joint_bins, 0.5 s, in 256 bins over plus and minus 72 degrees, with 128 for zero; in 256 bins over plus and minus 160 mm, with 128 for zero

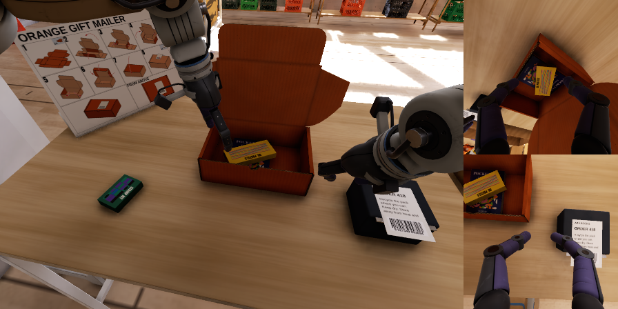R joints 138 16 -110 129 -70 1 -68, 400 -151 136, 50 -1 -87, -1 -100 0, 33, tips 0 -25 146, 0 25 146. L joints 122 8 -110 70 -71 32 12, 493 101 133, 11 -19 -98, 81 58 -2, 76, tips 0 47 146, 0 -46 147. Torso joints 414. Base. Head 9 44. Camera 112 12 446, 71 11 -70, 15 -99 0

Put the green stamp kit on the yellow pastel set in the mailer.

128 128 128 128 128 128 128 68 128 128 128 128 128 128 137 173 126 188 133 109 164 155 128 128 128 128 128 128 129 128 128 128 128 128
